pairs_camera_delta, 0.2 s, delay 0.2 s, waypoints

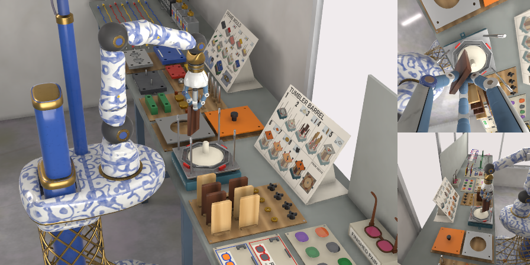R -10 -101 2200, 0 85 53, 83 30 -47, 9, tips 0 -18 146, 7 5 146, -10 6 146. Base. Camera 1349, 0 -85 -53

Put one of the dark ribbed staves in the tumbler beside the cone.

position x=-14 y=+35 z=+49 rotation rx=+0.2 ry=+13.0 rz=+8.0 grip=-9 thumb thumb_x=+0 thumb_y=+14 thumb_z=-7 index index_x=-10 index_y=-13 index_z=-9 middle middle_x=+12 middle_y=-10 middle_z=-8 | base forward=+0 left=+0 turn_left=+0.0
